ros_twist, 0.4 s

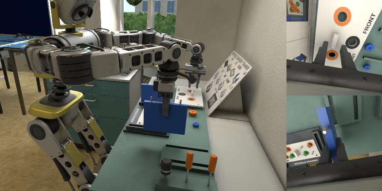R 495 -189 163, 1 0 -100, 3 -100 0, 12. L 587 316 93, 0 0 -100, -100 -4 0, 30. Base. Camera 567 -849 496, -21 90 -39, 97 24 2

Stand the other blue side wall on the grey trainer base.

right_twist: {linear: {x: -0.149, y: 0.144, z: -0.011}, angular: {x: 0.00, y: 0.00, z: 0.00}}
right_gripper: {position: 0.000}
left_twist: {linear: {x: 0.000, y: 0.000, z: 0.000}, angular: {x: 0.00, y: 0.00, z: 0.00}}
left_gripper: {position: 0.030}
cmd_vel: {linear: {x: 0.000, y: 0.000}, angular: {z: 0.000}}
